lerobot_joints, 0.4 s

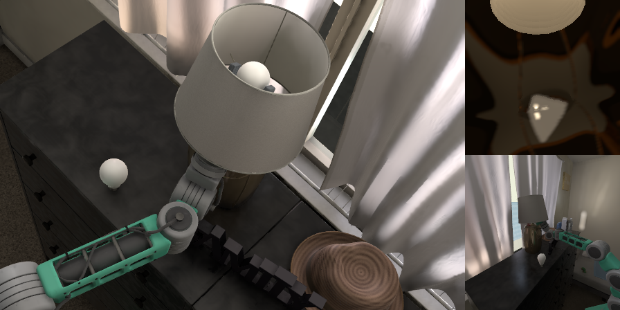R joints 63 17 23 56 -36 -59 162, 473 -529 396, 49 -30 82, 66 74 -13, 66. Torso joints 516. Camera -161 -346 1271, 48 -15 -87, -2 -99 16
{"j1.pos": 62.7, "j2.pos": 16.9, "j3.pos": 22.8, "j4.pos": 56.0, "j5.pos": -36.3, "j6.pos": -59.5, "j7.pos": 161.6, "grip.pos": 60, "t1.pos": 515.9}

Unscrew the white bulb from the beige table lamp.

{"j1.pos": 48.7, "j2.pos": 11.5, "j3.pos": 21.9, "j4.pos": 64.6, "j5.pos": 10.4, "j6.pos": -62.4, "j7.pos": 170.2, "grip.pos": 50, "t1.pos": 515.9}
